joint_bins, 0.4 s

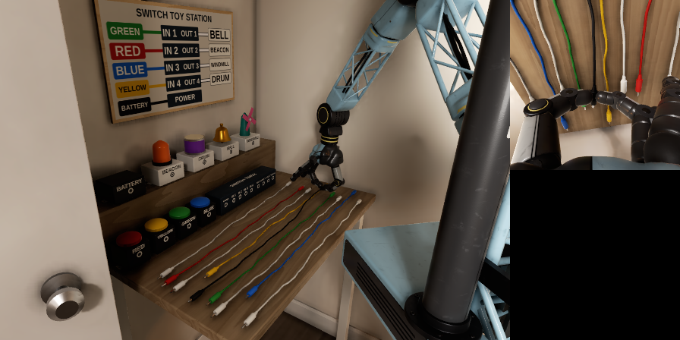R joints 6 38 14 108 -13 32 -18, 708 60 36, 5 3 -100, 83 56 6, 4, tips 0 -16 158, 30 116 164, 0 11 160, -30 116 164. Torso joints 438. Base. Camera -346 504 528, 92 -17 -35, -18 -98 0

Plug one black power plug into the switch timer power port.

159 117 161 140 128 120 71 0 128 130 126 128 125 130 128 126 126 128 125 130 128 128 128 128
